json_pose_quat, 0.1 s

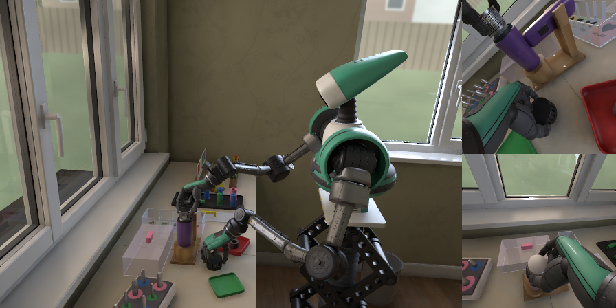R 563 92 945, 19 48 -86, 91 -42 -4, 24, tips 15 20 124, 15 72 125, 6 46 63, -10 43 55, -22 42 51. L 445 125 777, 0 -1 -100, -100 -9 0, 35, tips 15 -12 125, 15 -82 125, 6 -43 74, -10 -40 66, -21 -39 60. Base. Camera 274 1236 1563, 11 -94 -32, -99 -13 4
{"right": {"position": [0.563, 0.092, 0.945], "rotation": [0.159, -0.814, -0.515, -0.217], "gripper": 0.024, "thumb": [0.015, 0.020, 0.124], "index": [0.015, 0.072, 0.125], "middle": [0.006, 0.046, 0.063], "ring": [-0.010, 0.043, 0.055], "little": [-0.022, 0.042, 0.051]}, "left": {"position": [0.445, 0.125, 0.777], "rotation": [0.004, 0.738, -0.675, 0.002], "gripper": 0.035, "thumb": [0.015, -0.012, 0.125], "index": [0.015, -0.082, 0.125], "middle": [0.006, -0.043, 0.074], "ring": [-0.010, -0.040, 0.066], "little": [-0.021, -0.039, 0.060]}, "base": [0.000, 0.000, 0.000]}

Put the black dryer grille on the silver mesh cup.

{"right": {"position": [0.563, 0.092, 0.936], "gripper": 0.009, "thumb": [0.017, 0.040, 0.120], "index": [0.017, 0.053, 0.120], "ring": [-0.010, 0.043, 0.056], "little": [-0.022, 0.042, 0.050]}, "left": {"position": [0.445, 0.125, 0.776], "rotation": [0.004, 0.738, -0.674, 0.002], "gripper": 0.034, "thumb": [0.015, -0.014, 0.124], "index": [0.016, -0.076, 0.125], "little": [-0.021, -0.039, 0.059]}}
